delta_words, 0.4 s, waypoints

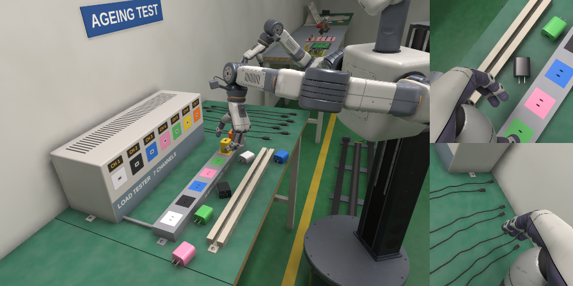R 154 397 1381, 0 100 0, -99 0 -16, 96, tips 15 -12 123, 21 106 124, 4 106 125, -13 107 122, -28 104 102. L -1 465 851, -50 85 19, -51 -46 73, 47, tips 15 -16 124, 24 -78 125, 6 -78 125, -10 -40 66, -22 -40 59. Base. Camera 608, -3 49 87, 100 7 0

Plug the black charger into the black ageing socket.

R right 0 L left 2 down 11 near 27 tipnear 6 cw 26 tipleft 8 close 1t500500500i500500500m500500500r500500500l500500500 B500500500
